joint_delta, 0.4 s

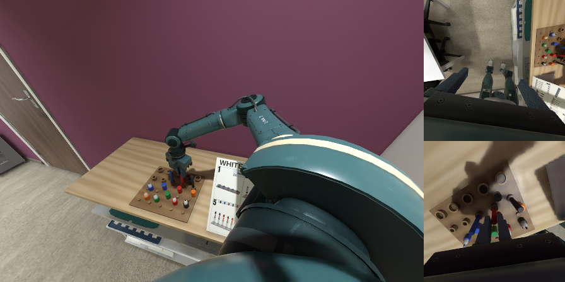R joints 87 56 -112 91 88 -65 120, 473 -333 104, 0 0 -100, -99 -10 0, 15. L joints 126 38 -97 105 -59 97 -113, 393 140 443, 0 0 -100, 0 -100 0, 110. Torso joints 480. Base. Head -52 36. Camera 83 -69 624, 50 -64 -59, -79 -62 0

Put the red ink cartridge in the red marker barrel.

R508505504508502489501493 L500500500501500500500500 B500500500
